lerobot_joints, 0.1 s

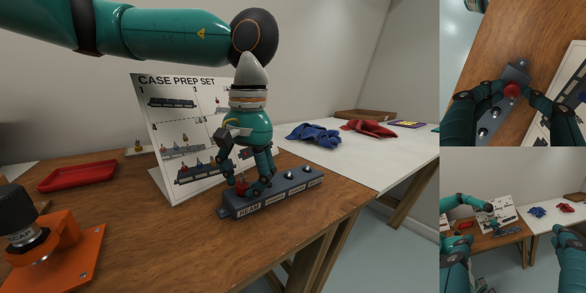R joints 33 60 52 138 -64 92 -72, 277 -248 430, 57 74 -35, 78 -62 -4, 126, tips 0 -75 146, 12 74 147, -12 74 147. L joints 77 63 -73 117 -97 82 165, 392 185 60, 1 0 -100, -7 100 0, 30, tips 0 24 146, 12 -23 147, -12 -23 147. Torso joints 485. Head 41 22. Camera 179 60 239, 70 60 -38, 65 -76 0
{"right_j1.pos": 33.1, "right_j2.pos": 60.2, "right_j3.pos": 51.6, "right_j4.pos": 138.1, "right_j5.pos": -64.2, "right_j6.pos": 91.9, "right_j7.pos": -71.9, "right_grip.pos": 100, "right_thumb_x.pos": 0.0, "right_thumb_y.pos": -74.9, "right_thumb_z.pos": 145.6, "right_index_x.pos": 11.5, "right_index_y.pos": 73.6, "right_index_z.pos": 146.7, "right_middle_x.pos": -11.5, "right_middle_y.pos": 73.6, "right_middle_z.pos": 146.7, "left_j1.pos": 76.8, "left_j2.pos": 62.7, "left_j3.pos": -73.3, "left_j4.pos": 117.3, "left_j5.pos": -96.5, "left_j6.pos": 81.8, "left_j7.pos": 164.9, "left_grip.pos": 24, "left_thumb_x.pos": 0.0, "left_thumb_y.pos": 24.3, "left_thumb_z.pos": 145.9, "left_index_x.pos": 11.5, "left_index_y.pos": -22.6, "left_index_z.pos": 146.7, "left_middle_x.pos": -11.5, "left_middle_y.pos": -22.8, "left_middle_z.pos": 146.6, "t1.pos": 485.5, "pan.pos": 40.6, "tilt.pos": 22.4}

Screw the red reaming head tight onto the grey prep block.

{"right_j1.pos": 33.1, "right_j2.pos": 60.2, "right_j3.pos": 51.6, "right_j4.pos": 138.1, "right_j5.pos": -64.2, "right_j6.pos": 91.9, "right_j7.pos": -71.9, "right_grip.pos": 100, "right_thumb_x.pos": 0.0, "right_thumb_y.pos": -74.9, "right_thumb_z.pos": 145.6, "right_index_x.pos": 11.5, "right_index_y.pos": 73.6, "right_index_z.pos": 146.8, "right_middle_x.pos": -11.5, "right_middle_y.pos": 73.6, "right_middle_z.pos": 146.8, "left_j1.pos": 76.9, "left_j2.pos": 62.7, "left_j3.pos": -73.2, "left_j4.pos": 117.2, "left_j5.pos": -96.3, "left_j6.pos": 81.9, "left_j7.pos": 167.2, "left_grip.pos": 24, "left_thumb_x.pos": 0.0, "left_thumb_y.pos": 23.8, "left_thumb_z.pos": 145.5, "left_index_x.pos": 11.5, "left_index_y.pos": -21.9, "left_index_z.pos": 146.7, "left_middle_x.pos": -11.5, "left_middle_y.pos": -22.4, "left_middle_z.pos": 146.5, "t1.pos": 485.5, "pan.pos": 40.5, "tilt.pos": 22.4}
